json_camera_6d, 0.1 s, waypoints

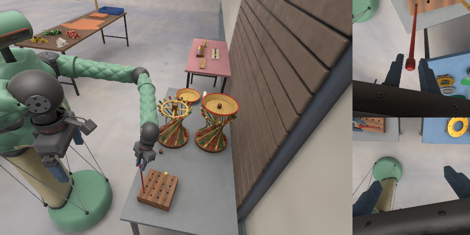R -281 109 494, -6 75 66, 8 66 -75, 110. L -178 242 912, -29 86 43, 71 49 -50, 28. Base. Camera 1868, 5 -75 -66
{"right": {"position": [-0.281, 0.109, 0.494], "rotation": [0.995, -0.012, 0.100, 0.083, 0.661, -0.746], "gripper": 0.110}, "left": {"position": [-0.178, 0.242, 0.912], "rotation": [0.643, -0.159, 0.750, 0.709, 0.494, -0.503], "gripper": 0.028}, "base": [0.000, 0.000, 0.000]}

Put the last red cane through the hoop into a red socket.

{"right": {"position": [-0.281, 0.109, 0.494], "rotation": [0.995, -0.013, 0.100, 0.084, 0.660, -0.746], "gripper": 0.110}, "left": {"position": [-0.177, 0.241, 0.911], "rotation": [0.646, -0.165, 0.745, 0.709, 0.490, -0.506], "gripper": 0.008}, "base": [0.000, 0.000, 0.000]}
